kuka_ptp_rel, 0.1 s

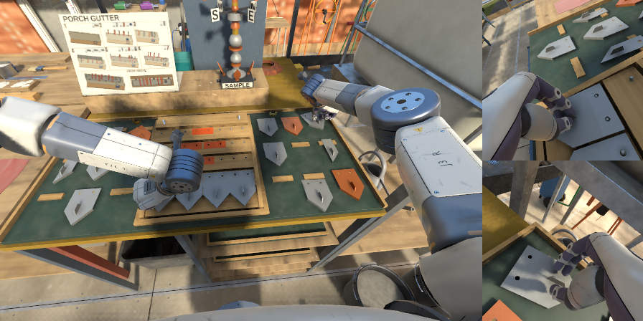R joints 88 21 -122 36 -109 63 -74, 778 -390 49, 20 0 -98, 28 -96 6, 20, tips 15 29 124, 23 65 125, 7 64 125, -10 40 66, -22 39 59. L joints 102 27 -123 122 -104 103 16, 439 207 68, 29 8 -95, 10 -99 -5, 0, tips 15 -41 124, 25 -53 125, 6 -55 125, -10 -43 56, -22 -41 51. Torso joints 730. Base. Camera 128 -6 558, 65 -5 -76, -8 -100 0

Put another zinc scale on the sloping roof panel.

R: PTP_REL {A1 -0.14, A2 -0.13, A3 0.01, A4 -0.18, A5 -0.01, A6 -0.05, A7 0.02}
R: GRIP(19.8)
L: PTP_REL {A1 -0.09, A2 0.03, A3 -0.09, A4 -0.07, A5 -0.15, A6 -0.09, A7 -0.02}
L: GRIP(0.2)
